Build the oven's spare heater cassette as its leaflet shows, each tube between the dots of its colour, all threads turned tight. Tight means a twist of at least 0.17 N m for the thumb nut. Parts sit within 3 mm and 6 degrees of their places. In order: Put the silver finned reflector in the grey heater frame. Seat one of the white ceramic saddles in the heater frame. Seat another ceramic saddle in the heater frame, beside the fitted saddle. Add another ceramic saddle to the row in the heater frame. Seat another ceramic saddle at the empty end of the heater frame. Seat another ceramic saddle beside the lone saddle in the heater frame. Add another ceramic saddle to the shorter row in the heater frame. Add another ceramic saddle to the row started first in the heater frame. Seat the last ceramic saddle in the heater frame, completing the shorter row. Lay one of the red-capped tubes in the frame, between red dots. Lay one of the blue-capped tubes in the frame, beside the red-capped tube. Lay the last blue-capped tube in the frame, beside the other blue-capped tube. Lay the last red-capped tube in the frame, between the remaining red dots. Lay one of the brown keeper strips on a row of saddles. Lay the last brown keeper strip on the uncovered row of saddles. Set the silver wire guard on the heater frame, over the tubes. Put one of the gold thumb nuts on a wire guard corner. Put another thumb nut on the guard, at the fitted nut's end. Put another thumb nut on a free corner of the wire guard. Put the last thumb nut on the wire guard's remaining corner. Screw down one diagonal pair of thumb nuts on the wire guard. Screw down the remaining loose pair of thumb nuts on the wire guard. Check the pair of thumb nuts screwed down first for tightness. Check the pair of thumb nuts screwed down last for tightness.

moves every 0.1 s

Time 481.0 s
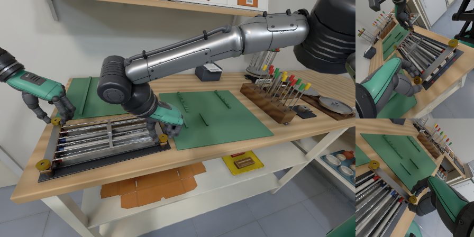C540 R499577324500600500580500560029t514523624i524567625m506567625r490543557l478541552e557499302 L419577333500600500402500480029t517477625i524433625m507432625r490458557l478459552e400535250 E478525

R500500499499449500500t501498500r500498506l500499503 L500499499501448500500t498503499i500494500r500502507l501502505
R500500499499447500500m501501500r500499503l500500502e545501493 L501499500501446500500t499500500m500498500l501500503e470491457
R501500499500448500500r500500502l500500502 L501499500501447499500r500500504l500500503
R500500499500449500500r500500502e553520493 L501499500501449499500r500500502l500500502
R500500499500451500500 L500499500501451500500r500500502
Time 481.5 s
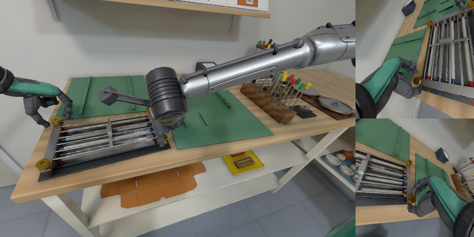C540 R499577323500600500501500600037t515521624i524572625m507572625r490540563l478540557e580502298 L419577333500600499456499410038t515480624i524428625m506427625r490460564l478460557e387530231 E478525

R500500500499452500500r500500502l500500502 L500499501501451500500l500500501
R501500500499451500500r500500502 L500500500501451499500l500500501e503493505
R501500500499452501500r500500502 L499500500501451499500
R500500500499454501500l501500501e526518488 L499499501500453500500l501501501
R500500500499455501500 L499499501500454500500l501501501
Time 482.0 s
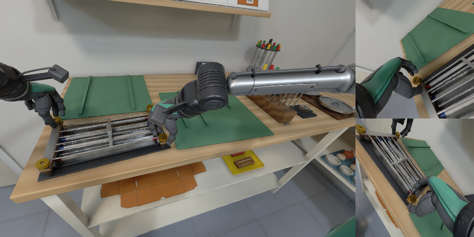C540 R499577323501600500425500566037t515521624i524572625m507572625r490540565l478540559e600514291 L419576333501600501539500408037t515480624i524427625m506427625r490460565l478460559e389525234 E478525

R500499500499456501500 L499500500499455500500
R500500500499456500500l500499501e502525507 L498501500499455500500
R500499501499454500500e494529512 L499500500499454501500e528493533
R501501501498451500500 L499500499499450501500e533494535
R500499500498448501500 L500499499499447500500
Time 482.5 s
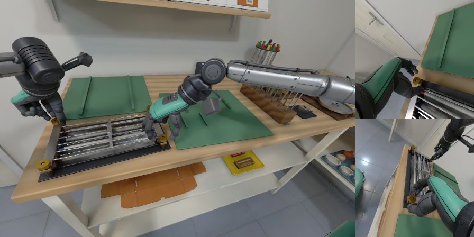C540 R499577323501600500400501492037t515521624i524572625m507572625r490540566l479539560e599524295 L418576333500600501594500465037t515480624i524427625m506427625r490460566l479461559e400523249 E478525

R500499499499445501500 L500501499499445499500e541502535
R499499500500451501500t500504500i500497500m500497500 L500501498499452500500t500496500i500503500m500503500e539497528
R499500500500466500500t500505500i500499500m500498500l500500499 L500500498499466500500t500495499i500501500m500502499e531493520
R500501499500481500500t500501500m500499500l500501500 L501500498499481500500t500499500m500501500
R501501499500492500500t500502500i500499500m500499500 L500500499499491500500t500498500i499500500m500501500
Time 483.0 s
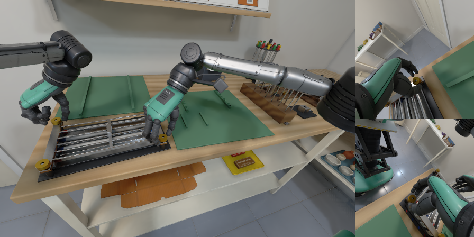C540 R499577323500600500429500429031t515524624i524571625m507570625r490540566l478539559e586526303 L418577332500600500594500534032t515476624i524429625m506429624r490460566l479461559e417522260 E478525

R501500500500497500500t500508498i499496499m500496499r500500498l501500499 Lt500492499i499504500m500504500r500500499l500500498
Rt500499500i500501500m499500500r500500501l501500500 L500500500500500500500t500501500i500499500m500499500r500500501l500499500
Rt500505499i500498500m500498500r500500499l500500499 Lt500494499i500503500m500503500r500500499l500500499
Rt500497501i500501501m500501501r500500501l500500501 Lt500503501i501500501m500499501r500500501l500500501
hold
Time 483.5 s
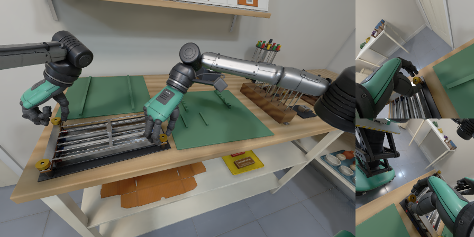C540 R499577323500600500431500427027t515527624i524569625m506568625r490540565l479539559e585526303 L418577332500600500593500537027t515473624i523431625m506431625r491460565l479461559e417522261 E478525

R500500499500498500500i500498501m500497501 Li500503500m500503500
R500500499500493500500i500492500m500495500 L500500499i500507500m500505500
R500500500500489500500m500494500 Lm500505500
R500500500500487500500i500493500m500494500 Li500506500m500505500
R500499499500489500500t500501500i500498500m500497500 Li500505500m500505500
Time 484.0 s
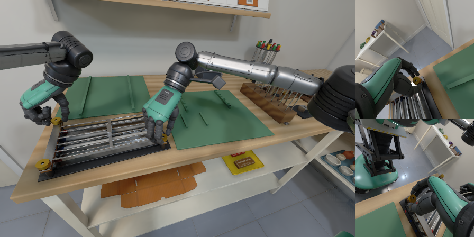C540 R499578323500600500442500419023t515525624i524563626m506563626r490540566l479539560e582527305 L418577332500600500593500537024t515476625i524438626m506436625r491460566l479461559e417522261 E478525

R500499499t500506499i500497499m500498499l500500499 Lt500496499i500502499m500501499
Rt501513497i499494498m500496497r500500497l500500497 Lt501488497i499505498m500504498r499500498l500500499
Rt502520494i499491496m499493496l501500497 Lt501481495i498508497m499506497r500500497l500500497
R500500500500510499500t502519494i498491496m499492496e508496496 L501499500500510500500t502478493i498510496m499509496l501500497
R500500500501532499500t502519494i498489496m499491496r500500497l501501497 L500499500500530500500t502480494m499509496r500500497e479488485
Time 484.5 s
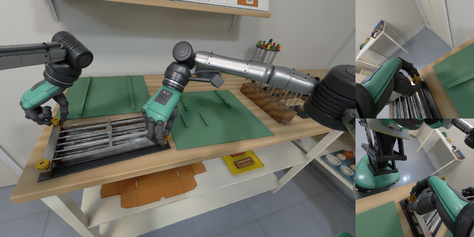C540 R499578323500600500442500419016t515530623i524561625m506560624r490540563l479539557e582527305 L418577332500600500595500532016t515471624i523441625m506438625r490460564l479461557e416522260 E478525

R500499499501550500500m500492497 L500499500500547500500i498510497m500510496r500500497l501499498
R500499499501558501500r500500497e542495476 L501499499500554500500l500500498
R500500500500557501500r500500497l500500498 L501499500500554500500t501481494r500500497l500500498
R500500500500552500500 L501499500500550500500t500481494r500500497l500500498e468495466
R500500500500548500500 L501499500500546500500
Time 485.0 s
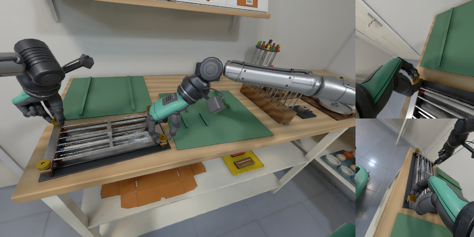C540 R499578323500600500401500489016t515530623i524561625m506560624r491540559l479540554e600524295 L418577333500600500589500455016t516471624i523441625m506439625r490460560l479461554e399517246 E478525

R500500500501546500500r499501498l500501498 L501499500500543500500r500499498l500499498
R500500500501546500500e504491495 L501499499500542499500
R500500500501547500500 L501499499500544499500
R500500500501550500500r500501499l500501499e486494510 L501500499500547499500t499482494r499499499l500499499
R500500500501552500500 L501500499500548500500e488511482
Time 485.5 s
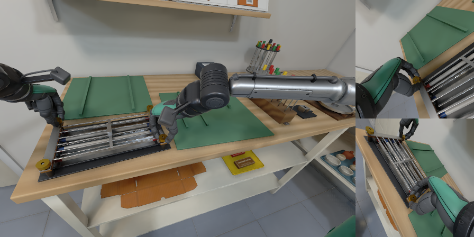C540 R499577323500600500431500572016t514530623i524561625m506560624r490541557l479541552e600520293 L419577333500600500522500403016t516470624i523441625m506439625r490459558l479459552e388521232 E478525

R500500501500552500500 L501500499500548500500
R500499501500550500500r500501499 L501499499500547500500r500499499l500499499
R500500500501550500500 L501500500500547499500
R500500500501550499500e449486518 L501500500500547500500e506525516
R501500501500552499500 L500500500500549500500
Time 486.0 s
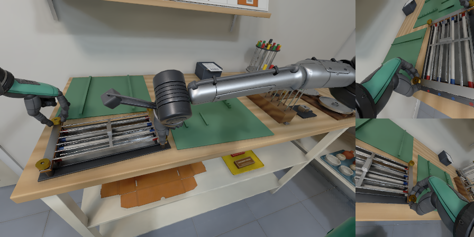C540 R499578323499600500512500599016t514530623i524560625m506560624r490542556l478542551e580514303 L419577332500600500443500418016t515471624i523442625m506439625r490458556l478458551e387530233 E478525

R500500500500555499500e446485510 L500500499499553500500
R500500500500557499500e445473501 L500500500499554500500
R501499500500555499500e449467493 L500500500500552500500
R501499500500550499500e459474491 L500500500500547501500t500482495i499508497m500508497r500499499
R500499500499537499500t504517495i498491497m500493497r500501500 L500500500499536501500t499485496i499507498m500506498
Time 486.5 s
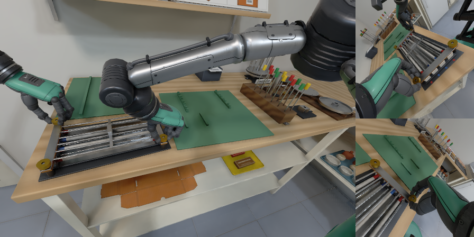C540 R499578323499600501583500555016t514530624i524560625m506560624r490542556l478542551e556503303 L419577332501600501401501486016t516471624i523442625m506440625r490458556l478458551e403534253 E478525

R500499500499523499500t503512497i499494498m500496498e483493496 L500499500499523501500t499490497i499504498m500504498r500499500
R500498500499511500500t501503499i500498499m500499499r499500500 L501499500499511501500t499497499i499501499m500501499r500500501
Rt500499500i500501500m500501500r500499500 L501498500t500501500i499500500m500499500r500501501
Rt500499500i500501500m500501500 L501498500499500502500t499501500i500499500m500499500r500501500
R500498500499496500500t500498500i500502500m500501500 L500498501499495502500t499501500i500498500m500498500
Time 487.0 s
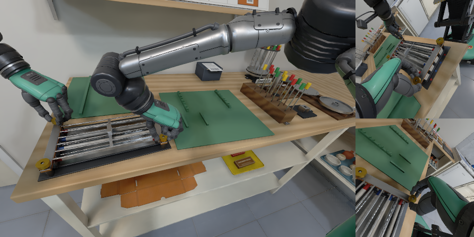C540 R499577323500600501596500529019t514527624i524562625m506562625r490542556l478542551e552501302 L419577332501600500401501514020t516474624i523440625m506438625r490458557l478458551e412533259 E478525

R500499500499482500500t500498500i500503500m500502500 L500499500500482501500t500502500i500498500m500497500
R500499500500468499500t501494500i500508500m500508500r500500502l500499501 L500499500500469500500t500505500i500492500m500493500r500501502l500501501
R499499499500459499500t501492500i500509500m500511500r500500504l501498503e522491495 L499499499500459500500t499508500i500488500m500491501r500501504l500502504e456501459
R500499499500454500500t501494500m500508500r500499503l501498505 L500498499500453500500t499506500i500490500l501503504
R501499499499452500500t501498500i500504500r500499506l500500504 L501499499501450500500t499501500m500495500r500501506l501502505
